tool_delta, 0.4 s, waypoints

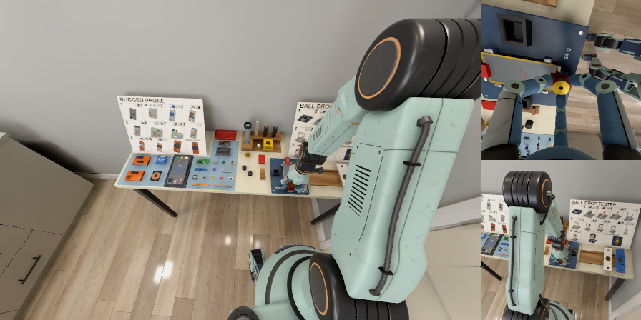R 242 690 315, 0 100 0, -39 0 -92, 32, tips 0 -24 147, 21 12 146, -21 12 146. Base. Camera 744, 0 84 55, 100 0 0

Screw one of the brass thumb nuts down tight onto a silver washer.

R500500500500500500491t500505500i496498499m504498500 B500500500
